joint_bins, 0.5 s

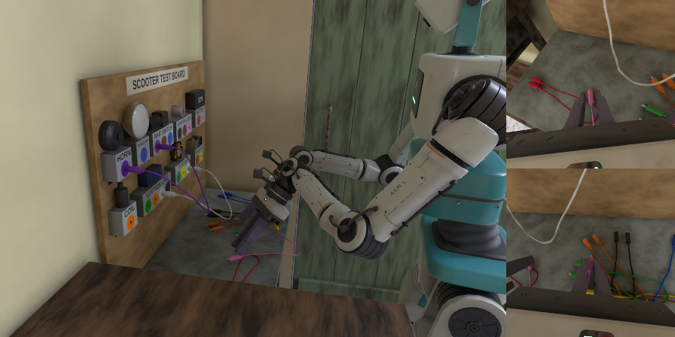R joints 20 9 -29 90 17 -62 19, 583 -60 786, 58 31 -75, 25 -95 -21, 12. L joints 31 4 -52 84 -11 -98 84, 533 116 781, 48 37 -80, 61 -79 0, 23. Torso joints 391. Base. Camera 211 958 1320, 31 -89 -33, -94 -33 3

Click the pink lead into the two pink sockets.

128 128 128 128 128 128 128 1 129 130 129 121 139 136 126 47 128 128 128 128
